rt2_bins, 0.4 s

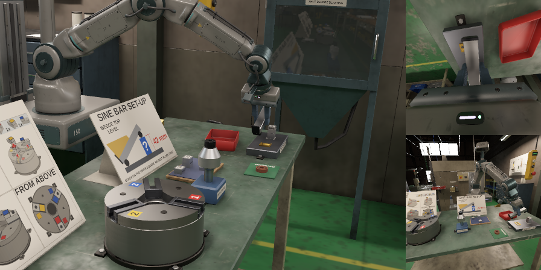R 696 184 110, 2 40 -92, -100 6 1, 25. Base. Camera 1013 -1319 519, -31 90 -29, 94 33 4

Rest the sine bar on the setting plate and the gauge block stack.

0 139 155 113 130 128 137 255 128 128 128
